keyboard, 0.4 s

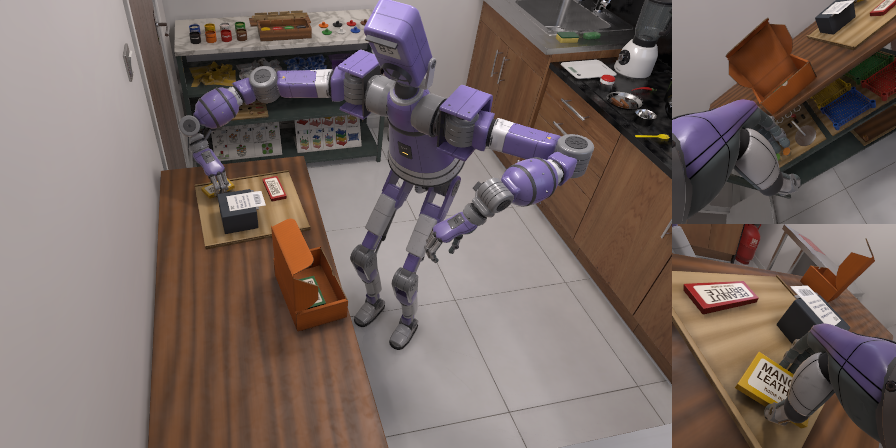R -380 1150 1442, 0 100 0, 67 0 -74, 51, tips 16 12 125, 21 78 126, 4 78 125, -13 77 121. L 318 1038 1031, 0 100 0, 98 0 21, 40, tips 15 -19 124, 21 -74 126, 4 -75 126, -13 -75 122. Base. Camera 2030, 2 67 74, 100 -2 0

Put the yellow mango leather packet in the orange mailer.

R> d22 r66 s14 e5 x14
